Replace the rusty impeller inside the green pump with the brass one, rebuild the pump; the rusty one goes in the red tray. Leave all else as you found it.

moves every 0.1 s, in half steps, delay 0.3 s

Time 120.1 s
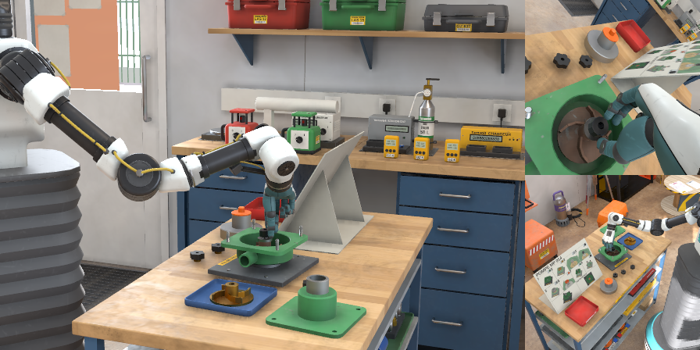C511 R511628706500600500502500600026t516525624i524567625m506567625r490540566l479539559e436588675

R445500524i500492499m500498500
R481502538i500497499m500493498
R529502538i500499500m500497500
R559504524i500501500
R564502499m500501500
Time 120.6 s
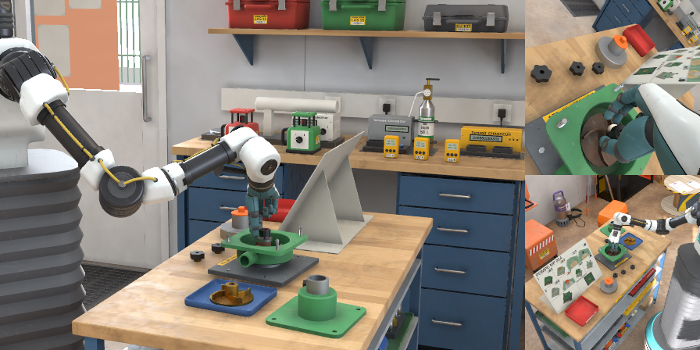C511 R500627705501600499502500600025t515527624i524566625m506568625r490540566l479539559e427593664

R553500480
R519500470t490509499
R477500469t497504499
R442498484t500501500
R429498503t501499500
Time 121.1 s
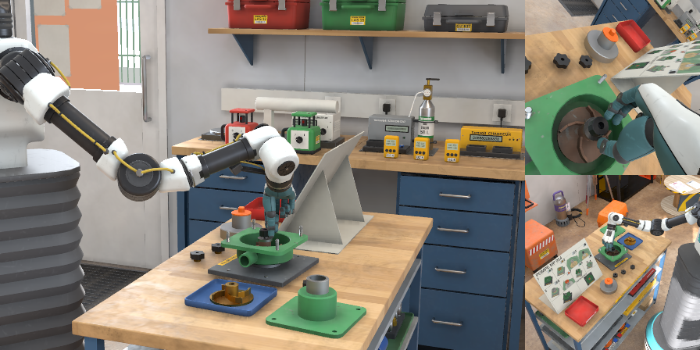C511 R511628706500600500502500600026t516525625i524567625m506567625r490540566l479539559e436588675

R447500524i499492499m500498500
R481502536i500498500m501493499
R528502537m500497500
R559504524
R563502500m500501500
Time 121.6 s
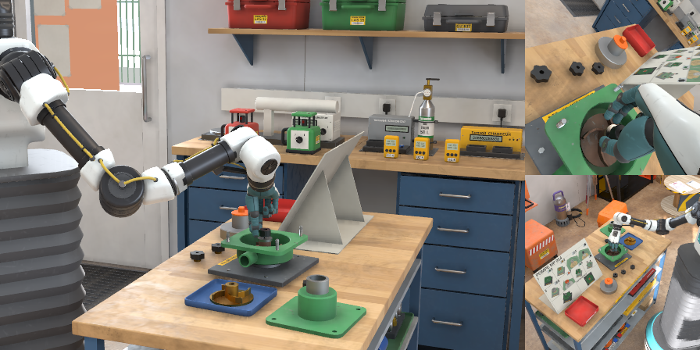C511 R500627705501600499502500600025t515527624i524566625m506568625r490540566l479539559e427593664

R551500479t491504499
R517500470t490509499
R477500467
R442500484t500501500
R432500502i499496499
